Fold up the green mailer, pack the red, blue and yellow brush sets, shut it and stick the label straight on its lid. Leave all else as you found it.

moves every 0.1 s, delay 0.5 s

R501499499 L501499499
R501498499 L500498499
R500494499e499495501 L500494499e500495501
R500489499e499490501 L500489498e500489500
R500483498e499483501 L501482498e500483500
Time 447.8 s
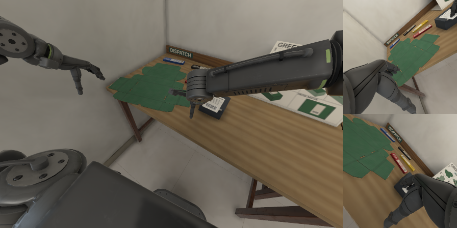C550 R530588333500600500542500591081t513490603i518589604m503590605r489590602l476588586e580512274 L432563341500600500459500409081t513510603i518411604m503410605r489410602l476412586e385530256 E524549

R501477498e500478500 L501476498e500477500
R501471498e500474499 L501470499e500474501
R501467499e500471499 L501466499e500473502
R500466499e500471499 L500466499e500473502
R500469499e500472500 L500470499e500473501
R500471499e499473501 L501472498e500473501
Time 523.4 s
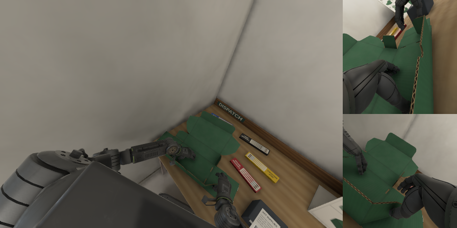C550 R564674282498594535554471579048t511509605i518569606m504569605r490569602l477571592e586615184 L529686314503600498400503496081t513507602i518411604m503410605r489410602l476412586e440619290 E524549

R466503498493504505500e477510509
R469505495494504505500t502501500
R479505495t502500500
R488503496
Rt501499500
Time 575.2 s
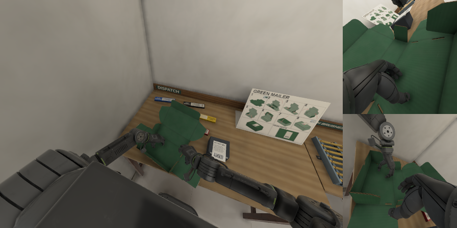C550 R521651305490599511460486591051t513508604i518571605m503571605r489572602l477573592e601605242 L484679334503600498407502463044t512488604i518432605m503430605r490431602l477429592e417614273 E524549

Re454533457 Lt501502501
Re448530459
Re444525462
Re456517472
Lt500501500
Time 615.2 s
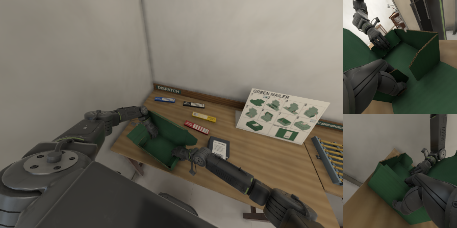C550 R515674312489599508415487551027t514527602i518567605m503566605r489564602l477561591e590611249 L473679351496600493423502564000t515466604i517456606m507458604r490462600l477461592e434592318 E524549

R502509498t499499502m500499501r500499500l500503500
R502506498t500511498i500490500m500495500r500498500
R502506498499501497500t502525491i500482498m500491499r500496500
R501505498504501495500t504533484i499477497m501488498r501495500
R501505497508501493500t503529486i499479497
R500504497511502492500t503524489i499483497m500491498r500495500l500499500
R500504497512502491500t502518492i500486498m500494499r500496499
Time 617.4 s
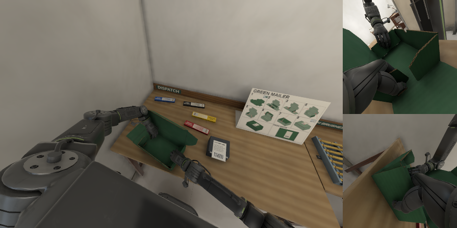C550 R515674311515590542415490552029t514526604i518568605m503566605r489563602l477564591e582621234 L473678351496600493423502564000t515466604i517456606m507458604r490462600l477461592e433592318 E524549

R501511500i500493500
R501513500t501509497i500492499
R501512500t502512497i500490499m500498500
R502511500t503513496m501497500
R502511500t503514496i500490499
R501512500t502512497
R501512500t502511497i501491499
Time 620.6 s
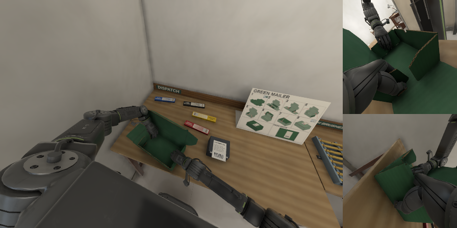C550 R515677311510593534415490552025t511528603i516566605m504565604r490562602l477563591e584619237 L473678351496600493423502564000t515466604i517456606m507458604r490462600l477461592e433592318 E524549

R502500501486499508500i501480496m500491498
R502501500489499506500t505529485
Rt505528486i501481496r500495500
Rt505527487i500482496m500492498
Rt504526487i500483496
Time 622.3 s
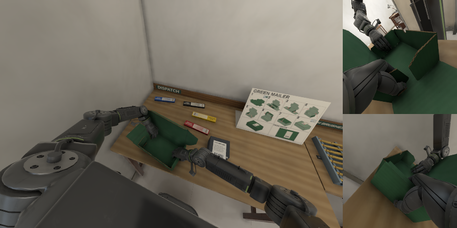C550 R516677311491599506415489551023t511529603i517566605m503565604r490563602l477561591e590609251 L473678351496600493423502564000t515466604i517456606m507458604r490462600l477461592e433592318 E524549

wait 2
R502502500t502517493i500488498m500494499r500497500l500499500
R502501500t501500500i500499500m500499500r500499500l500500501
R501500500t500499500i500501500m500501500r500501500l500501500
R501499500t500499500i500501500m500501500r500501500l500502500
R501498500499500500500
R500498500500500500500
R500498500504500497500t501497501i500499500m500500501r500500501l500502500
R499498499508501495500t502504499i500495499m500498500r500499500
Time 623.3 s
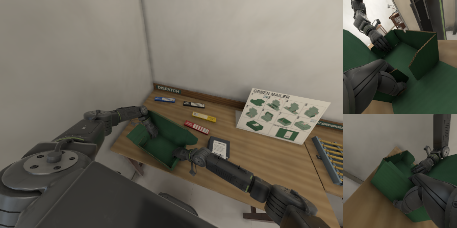C550 R516677311491599506415489551027t511528603i517567605m503566605r490564602l477561592e590609251 L473678351496600493423502564000t515466604i517456606m507458604r490462600l477461592e433592318 E524549

R499499498511501493500t502512496i500492499m500496499
R499499498513501492500t503518494i500488499m500494499r500497500
R498498498514502492500t502515495i500491499r500498500
R498498499515502492500t501511497l500499500
R497497499515502492500t500506498i500496499m500499500r500499500
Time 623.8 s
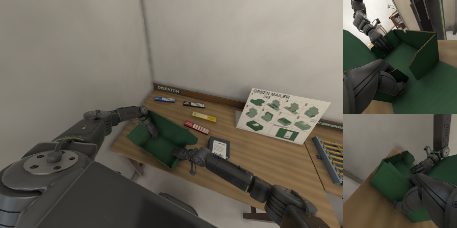C550 R516676312493599508415490551031t512525604i517569605m503569605r490567602l477564592e590609251 L473678351496600493423502564000t515466604i517456606m507458604r490462600l477461592e433592318 E524549

R498498499515502492500t500503499i500498500m500501500
R497498499515501492500t500501499i500499500
R498498499514501492500t500501500i499500500
R498499499510501494500t499500500m500501500
Ri500501500
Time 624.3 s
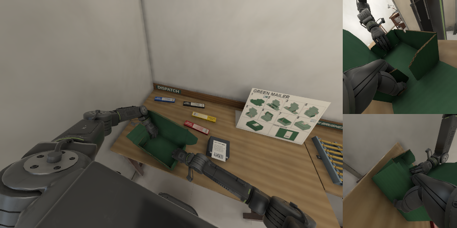C550 R516676311504597525415490551023t513529603i518565605m503564605r490564602l477564592e588614244 L472678351497600493423502564000t515466604i517456606m507458604r490462600l477461592e433592318 E524549

Rt499500500
R500500500
Rt500502499i500498500
Rt500505499i500497500
hold
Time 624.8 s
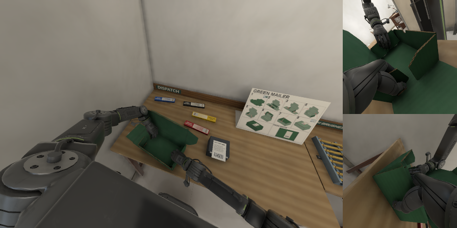C550 R516675312514590542415490551029t512525604i517568605m503566605r490563602l477564592e584620235 L473678351496600493423502564000t515466604i517456606m507458604r490462600l477461592e433592318 E524549

Rt501507498i500495500m500499500r500499500
Ri500496500
R499501501t500504499i500497500
Rt500502500i500499500
Rm500501501
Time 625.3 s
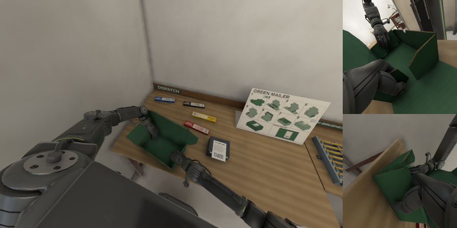C550 R516675312515589542415490551029t512525604i518568605m503566605r490563602l477564592e583620234 L473678351496600493423502564000t515466604i517456606m507458604r490462600l477461592e433592318 E524549

Rt500501500i499500500
Ri500500499
Rt500501500
Ri501500500
Rt500501500
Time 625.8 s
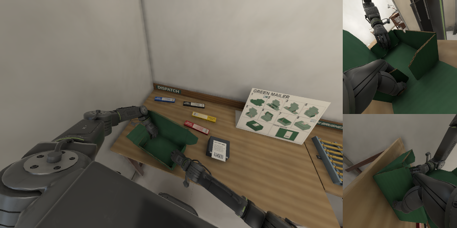C550 R515675312515589542415490551028t512525604i518567605m503565605r490562602l477564592e583620235 L473678351496600493423502564000t515466604i517456606m507458604r490462600l477461592e433592318 E524549

R500502501m500501500
R501505501t500501500
R502508501500499500500i500499500
R502509501
R502509501
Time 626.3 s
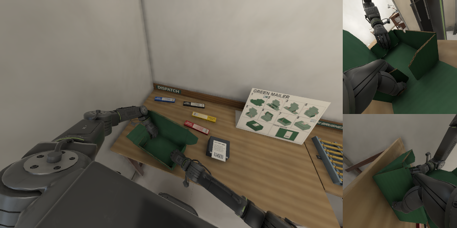C550 R515675312515589542415490551031t512524605i518569605m503566606r490562602l477564592e583620235 L473678351496600493423502564000t515466604i517456606m507458604r490462600l477461592e433592318 E524549

R501508501
R502508501
R502509501t501500499
R502509501
R502510500t501501500
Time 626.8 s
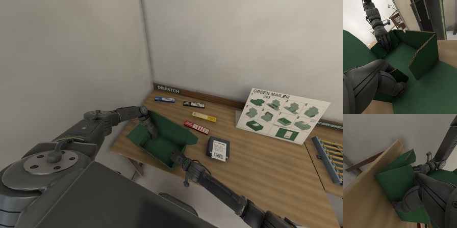C550 R516677312514589542414490550031t512524605i518569605m503567606r490562602l477564592e583620235 L473678351496600493423502564000t515466604i517456606m507458604r490462600l477461592e433592318 E524549

R502511500t501505499i500497500m500499499
R503512500t501511498i499494500m501497499r500499500
R503512500t502516495i499492499m501496499r500498500
R503513500t502513496
R503514501t502510498i500497500m500499500
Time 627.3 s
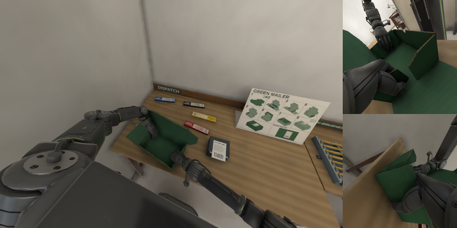C550 R516677312514590542414490551032t512523604i518568605m503567606r490562602l477564592e583620236 L473678351496600493423502564000t515466604i517456606m507458604r490462600l477461592e434592318 E524549

R503515501t502507498i501500500m500501500r500501500
R503515501t502505499i500501500m500502500
R504516501t502504499i500501500
R504517501t502503499i500501500m500502500
Rt502503500
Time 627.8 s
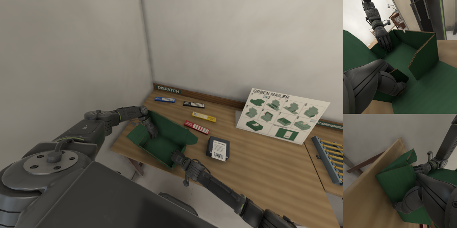C550 R515678312514591540415490551027t511525604i517564605m504564604r490561602l477564592e583620236 L473678351496600493423502564000t515466604i517456606m507458604r490462600l477461592e434592318 E524549

hold
Rt502508499i500498500m500499500
Rt503511497i500496500r500499500
Rt502510498
Rt502508498i500498500
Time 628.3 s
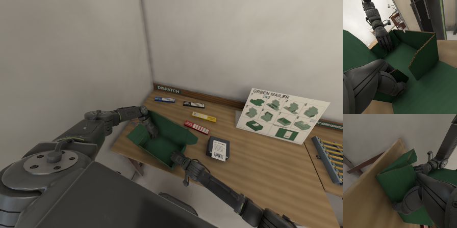C550 R515678313513591540415490551031t511523604i517566605m504566605r490562602l477564592e583620237 L473678351496600493423502564000t515466604i517456606m507458604r490462600l477461592e434592319 E524549

Rt502506499i501500500m500501500
Rt502505499i500501500r500501500
R505513501503499499500t503513496i500496499m500499500
R506508501500499500500t504526490i500488498m500494499r500499500
R506504501498499502500t506538481i500480496m500490498r500496499
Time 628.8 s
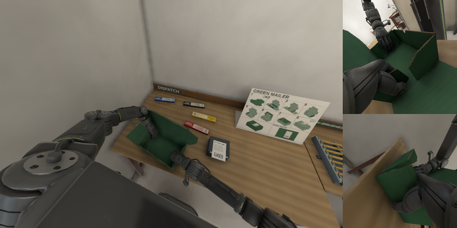C550 R515678312513591539415490551030t511523604i517565605m504565605r490561602l477564592e583620237 L473678351496600493423502564000t515466604i517456606m507458604r490462600l477461592e434592319 E524549

R506499502497498503500t507537480
R506496502495498505500t507537481i499485496m500493499r500495499l500498500
R505496503493497507500t505530485i499492497m500498500r500497500l500497500
R502496502491497509500t503521491i499497499m500502501r500499500
R500497502489497510500t503514495i500501500m500504501r500502501
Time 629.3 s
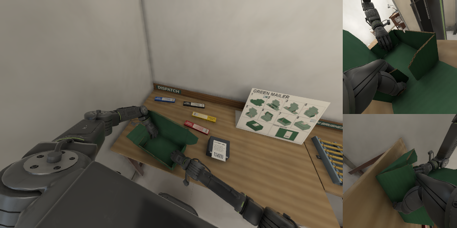C550 R516678312513592536415492551021t511526604i518559604m504561604r490560602l477564592e584619238 L473678351496600493423502564000t515466604i517456606m507458604r490462600l477461592e434592318 E524549

R500498502488497510500t503509497i500503500m500505501
R500498502487497510500t503506498i501503500m500504501
R500498502486498509500t502503499i500503500m500504501r500501500
R500499502486498509500t501502500i500502501e506478527
R500499502488499507500t500501500i500502501
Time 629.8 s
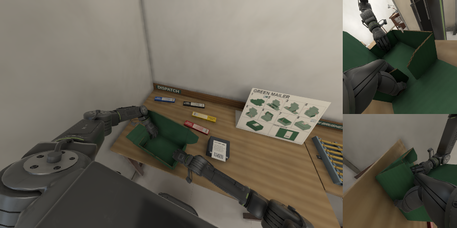C550 R517677312507596527414492551014t510530603i517556604m504557603r490556601l477561592e587616241 L472678351496600492423502564000t515466604i517456606m507458604r490462600l477461592e433592318 E524549

Rt501503499
hold
Ri500499499r499500500l500499500
Rt501505499m500499500
Rt501508498i500497499m500498500r500499500
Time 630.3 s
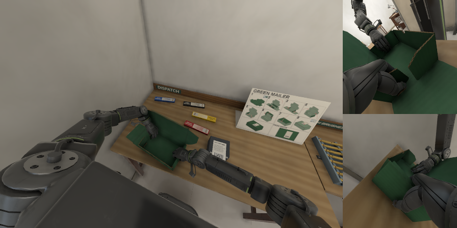C550 R517677312494599510414490550022t512528604i517562605m504563605r490559602l477561592e590609251 L472678351496600493423502564000t515466604i517456606m507458604r490462600l477461592e433592318 E524549

Rt501512497i500495500m500497500
R500500501t502521492i500489499m500495499r501497500
R500500501500499501500t504532483i499484496m500492498r500495499
R500500501t505534479i499483494m500492497r500495499
R500500503t504534479i499485495m500492498r500495499l500499500
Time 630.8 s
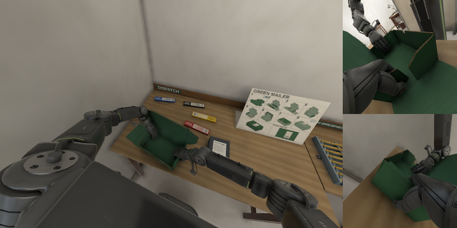C550 R517677312492600505414490550022t513528604i518563605m504562605r489560602l477560592e591606254 L472678351496600493423502564000t515466604i517456606m507458604r490462600l477461592e433592318 E524549

Rt503531481l500497500
Rt503530481r500497500
R498500503
Ri500487495r500497500
Rr500499500
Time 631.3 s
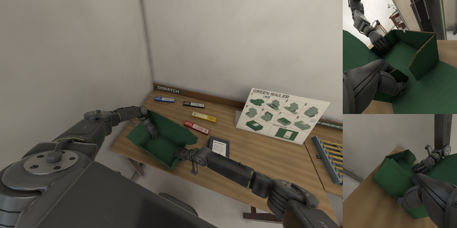C550 R517678311491600505414490550004t515537602i517553603m504554603r490555601l477560592e591605254 L472678351496600493423502564000t515466604i517456606m507458604r490462600l477461592e433592318 E524549

R498500503500500500500t502530480r500501500l500499500
Rm500496498r500502500
Rt502530481r500501500
Rr500498500
Rr500497499
Rt502529481
Rr500501500
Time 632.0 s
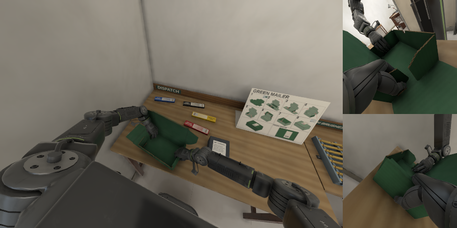C550 R518678312491599505413490549004t514537602i517553604m504553603r490553602l477557592e591605255 L472679351496600493423502564000t515466604i517456606m507458604r490462600l477461592e433592318 E524549

Rr500501500
Rt500524486i500490497m500498499
R498503502t499520489i500493497m500499499r500499500
R499505502t498517491i500494498
R499507501t497515493i500496499m500499500
R499509501t497513494m500500501r500501500
R499510501t497512495i500497500
R498511502t501514494i500497499m500501501
R498511502t501513494r500499500
R498512501t501512495
R498513501m500501500
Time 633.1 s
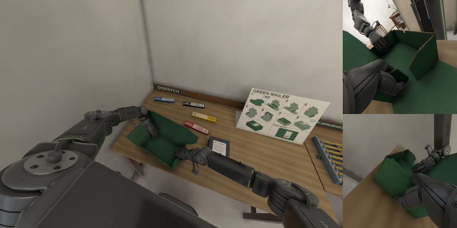C550 R518678312491599505413490549005t514537602i517554604m503554603r489553602l477557592e591605255 L472679351496600493423502563000t515466604i517456606m507458604r490462600l477461592e433592318 E524549

R498513501r500501500
R498514501i500498500
R499515500499500500500
R499516500r500499500
hold
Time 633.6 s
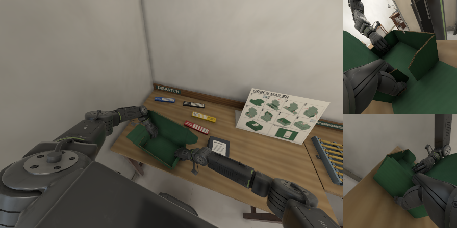C550 R518679313491599506413489549005t515536602i517554604m503555604r489553602l477557592e591605256 L472679351496600493423502563000t515466604i517456606m507458604r490462600l477461592e434593319 E524549

hold
Rt499512495r500501500
hold
hold
Rr500499500
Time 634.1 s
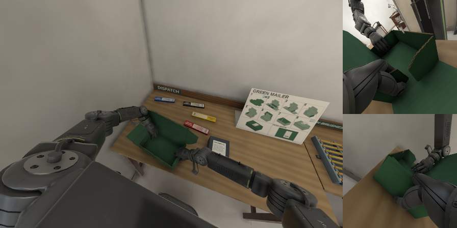C549 R518679313491599507413489549006t515536602i517554604m503556604r489554602l477557592e591606256 L472679352496600493423502563000t515466604i517456606m507458604r490462600l477461592e434593319 E524549

hold
hold
R498509500t500506498i500499500
R498503500t500501500i500500501r500501500
R498498500t500499500i500501500m500501500r500502500l500501500
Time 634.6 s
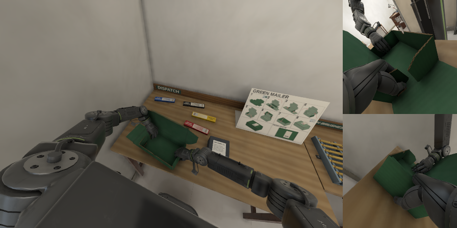C549 R518679313491599507413489549006t515536602i517554604m503556604r489554602l477557592e591606256 L472679352497600493423502563000t515466604i517456606m507458604r490462600l477461592e434593319 E524549

R499493500t500499500i500502500m500502500r500503500l500502500
R499488500t500498499i500503499m500503500r500504500l500503500
R499482500t500498500i500503500m500504500r500504500l500504500
R500470500t499485501i500510501m500509501r500509500l500509500
R500459500t498475501i500515501m500514501r500512501l500513500
R500450500t498478501m500512501r500512500l500509500
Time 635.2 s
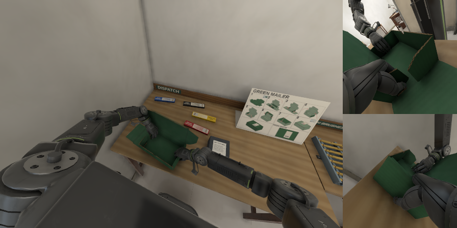C550 R518679312491599506413489549009t515534603i517554605m503556604r489554602l477557592e591605255 L472678351497600493423502564000t515466604i517456606m507458604r490462600l477461592e433592318 E524549

R500449500t499487500i500507500m500506500e517481505
R500462500i500501500m500501500r500503500l500502500
R500478500m500499500
hold
hold
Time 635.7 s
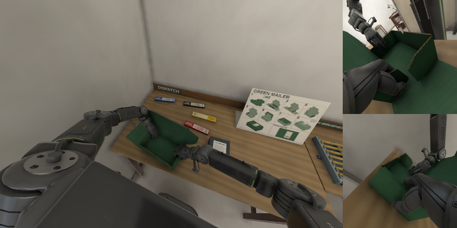C550 R518670312491599505413490549032t514521604i518564605m503565605r489564602l477567592e595603254 L473679351496600493423502564000t515466604i517456606m507458604r490462600l477461592e433592318 E524549

hold
hold
R506498494496507502500 L499506497t502472485i499517492m498507497
R512496489493513505500 L499504497t500490496i500506498m499502499r500501500
R518494484491519507500 L499501497t500501500i500499500m500499500r500499500
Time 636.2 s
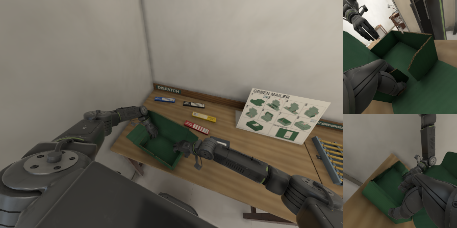C550 R518656312491599505413490549050t513508604i518570605m503571605r489571602l477573592e599598255 L472679351496600493423502564000t515466604i517456606m507458604r490462600l477461592e433592318 E524549

R520493482490521507500 L500500497t500501500i500499500r500498500l500498500
R521493481489522507500 L500499497t500501500i500498500m501498500r500497500
R521493481489522508500 L500499497t500501500i500497500m501497500r500497500l500497500
R521493482490523509500 Lt500505500i500492500m501493501r500490501l500491500
R521494484490523510500 Lt499512500i500484500m500490501r500487501l499481501
